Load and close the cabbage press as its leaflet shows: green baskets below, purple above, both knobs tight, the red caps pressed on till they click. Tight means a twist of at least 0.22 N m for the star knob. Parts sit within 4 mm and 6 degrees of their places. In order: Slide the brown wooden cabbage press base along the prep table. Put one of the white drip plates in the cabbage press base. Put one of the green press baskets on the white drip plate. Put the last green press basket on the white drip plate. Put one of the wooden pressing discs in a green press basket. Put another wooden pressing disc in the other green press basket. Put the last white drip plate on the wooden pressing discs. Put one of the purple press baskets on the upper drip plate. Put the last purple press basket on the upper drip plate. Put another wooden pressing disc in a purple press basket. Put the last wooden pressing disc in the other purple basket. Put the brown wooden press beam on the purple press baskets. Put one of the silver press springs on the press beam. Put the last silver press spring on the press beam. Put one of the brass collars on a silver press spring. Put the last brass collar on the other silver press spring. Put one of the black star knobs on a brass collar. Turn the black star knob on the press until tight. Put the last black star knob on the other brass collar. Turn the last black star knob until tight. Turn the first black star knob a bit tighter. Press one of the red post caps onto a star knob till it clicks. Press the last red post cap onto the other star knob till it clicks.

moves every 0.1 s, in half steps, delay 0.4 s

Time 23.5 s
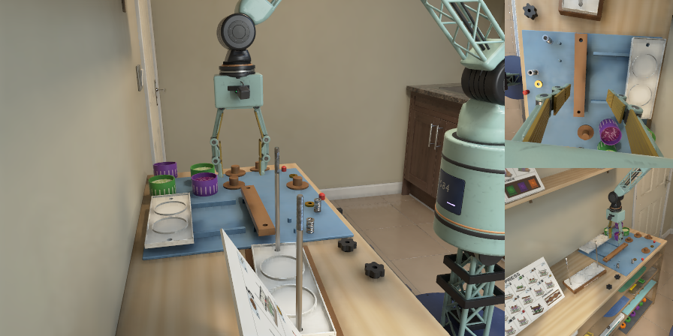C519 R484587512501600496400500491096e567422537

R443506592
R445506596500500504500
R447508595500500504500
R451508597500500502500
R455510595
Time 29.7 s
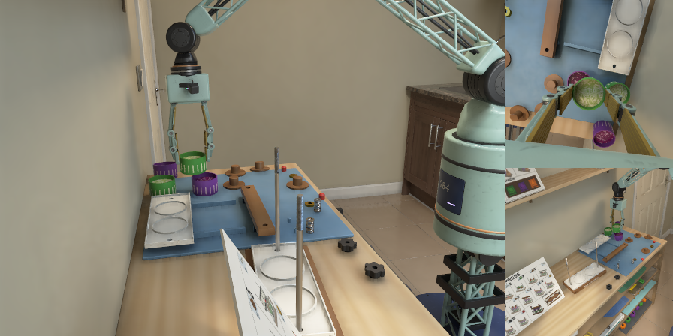C519 R447590548501600493403499474078e545442560

R535498400
R533498400
R533500400
R535500400
R535498402
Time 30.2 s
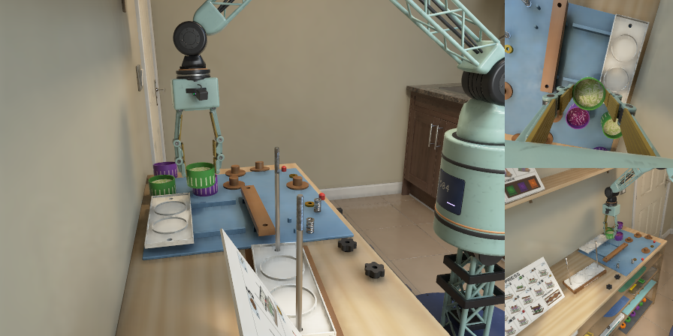C519 R457590520501600492403499474078e550438545

R533498402
R533498400
R533500400
R535500400
R533500400
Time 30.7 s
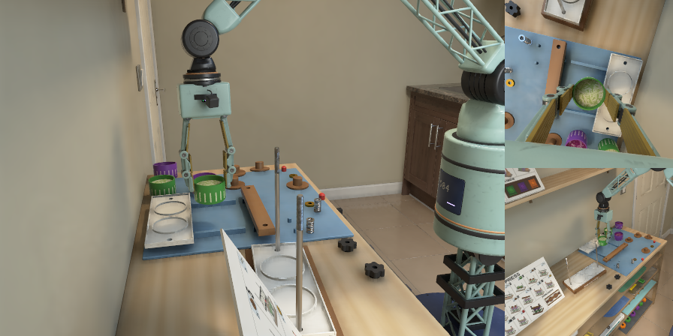C519 R466590492501600492403499474078e556436529

R533498400
R535498402
R535500402
R535500400
R539500400
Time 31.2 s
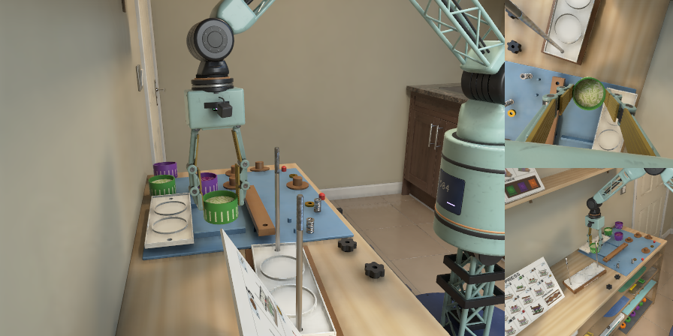C519 R476590465502600493403500474078e561437513

R543502403
R545502405
R550506409
R556506412
R560508416
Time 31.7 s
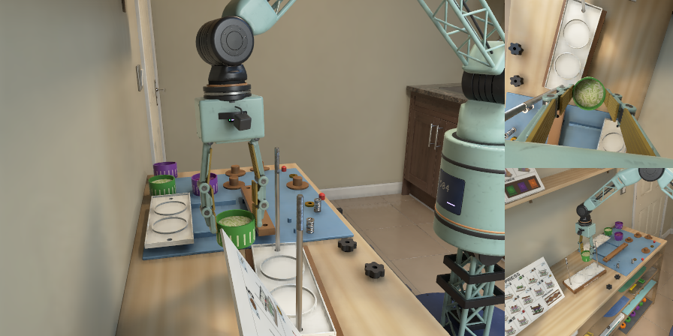C519 R486590437502600493403500474078e566440498

R564508422
R561510436
R551512453
R532520474
R513524491
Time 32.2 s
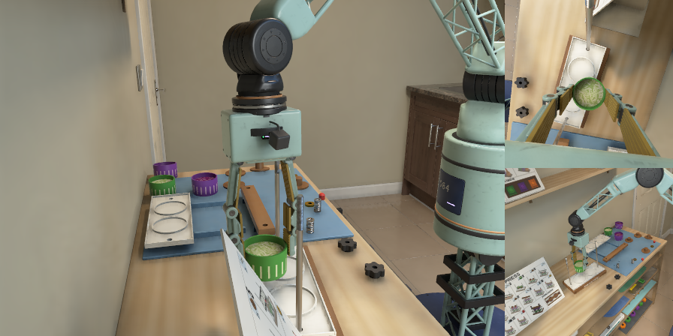C519 R501593413501600493403499474078e574442483

R502516498
hold
hold
hold
hold
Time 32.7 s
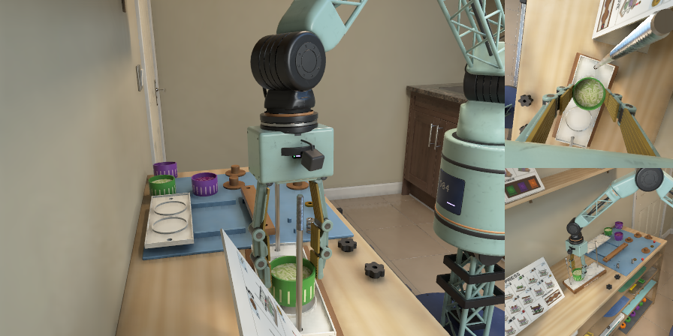C519 R510598404502600492403499474078e579444476

R500506502
R500512504
R500518504
R500516502
R500510500
R500502500
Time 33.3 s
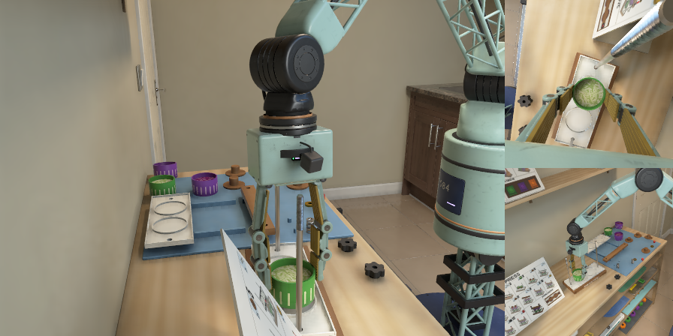C519 R510599404502600492403500474078e579444476

hold
hold
R500500500500502500514
hold
hold
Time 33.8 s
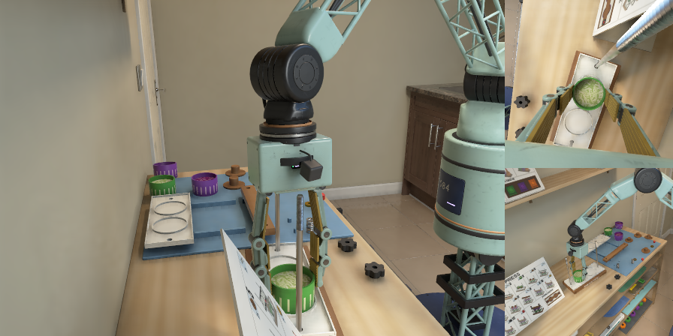C519 R510602404502600491403499474078e578446475

hold
hold
hold
R500482500
R500462502500500500503
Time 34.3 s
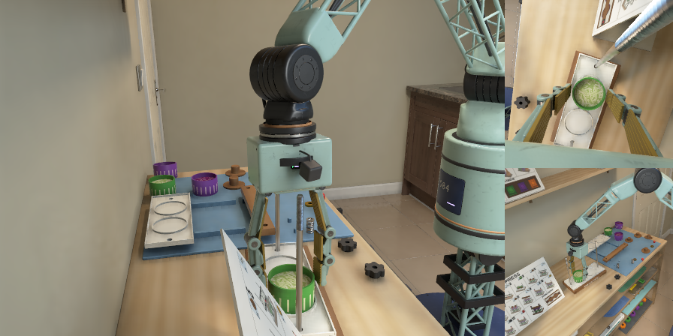C519 R510602404502600491403500475093e578446475

R493448512500504500500
R480452525502510500500
R462470550502520498500
R449488571502530498500
R438500584502534498500
R438498588502534498500
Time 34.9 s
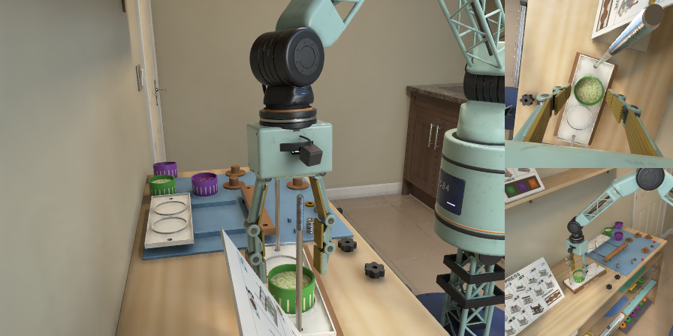C519 R510595405501600491403499476096e580442478

R438498588502534500500
R438498586502534500500
R438498586504534500500
R436498586504534500500
R438498586504534502500
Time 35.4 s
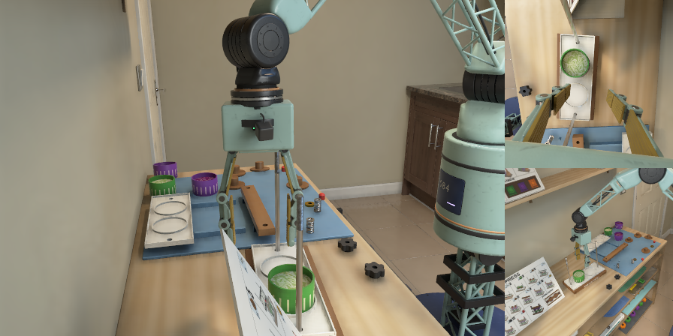C519 R496590424501600492400501503096e573439489

R440498588504534502500
R442500588504534502500
R442500590502534502500
R442500590502534502500
R441500592504536502500
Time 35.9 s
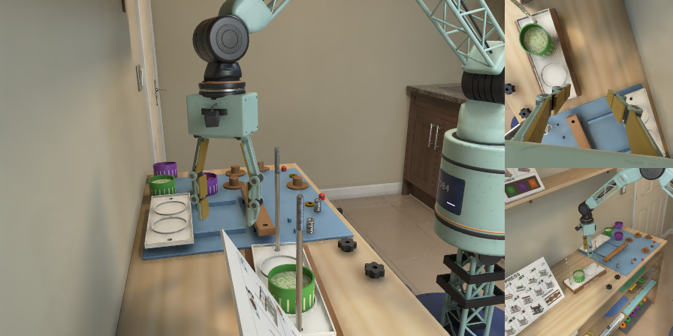C519 R479590448499600494406501535096e565439502

R446502590504536500500
R448502591502534502500
R445502592502534502500
R447502593502536502500
R447502593502536504500
